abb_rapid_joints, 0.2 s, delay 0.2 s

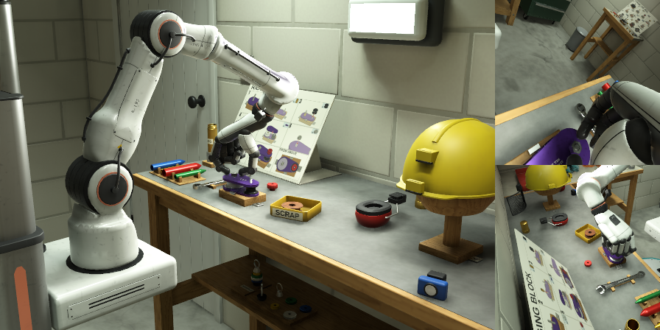R joints 1 22 96 5 96 -156, 542 107 61, 2 1 -100, -41 91 0, 13, tips 24 43 155, 25 91 157, 9 62 105, -14 57 93, -30 55 85. Torso joints 457. Base. Camera -511 -1127 533, 64 72 -26, 74 -67 -1
MoveAbsJ [1.0,21.8,96.1,4.9,96.4,-156.2], vmax, fine, tool0;
g_MoveTo 12.7;
Set_thumb [24.2,42.5,154.7];
Set_index [24.7,91.3,156.8];
Set_middle [8.6,61.7,105.0];
Set_ring [-13.8,57.0,93.4];
Set_little [-30.0,55.2,84.5];
Set_torso [457.1];
Set_base [0.0,0.0,0.0];

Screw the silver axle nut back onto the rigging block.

MoveAbsJ [-1.0,26.2,90.1,-3.9,106.2,-165.9], vmax, fine, tool0;
g_MoveTo 4.7;
Set_thumb [24.2,47.5,154.7];
Set_index [25.7,84.3,157.0];
Set_middle [8.3,61.6,105.1];
Set_ring [-13.9,57.3,93.4];
Set_little [-29.7,55.1,84.4];
Set_base [-0.1,-0.1,0.0];
